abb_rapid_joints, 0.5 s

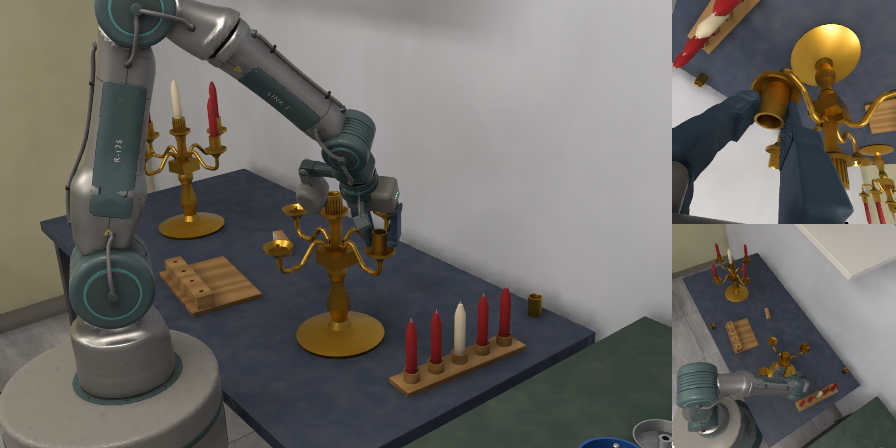R joints 23 7 127 43 37 -87, 489 -88 261, 42 27 -87, -50 86 2, 28. Torso joints 125. Base. Camera -385 -1073 841, 58 72 -39, 77 -64 -5
MoveAbsJ [23.4,7.0,127.0,43.4,36.6,-86.8], vmax, fine, tool0;
g_MoveTo 27.9;
Set_torso [125.5];
Set_base [0.0,0.0,0.0];

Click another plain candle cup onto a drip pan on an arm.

MoveAbsJ [23.3,8.0,127.0,44.0,36.2,-87.4], vmax, fine, tool0;
g_MoveTo 0.8;
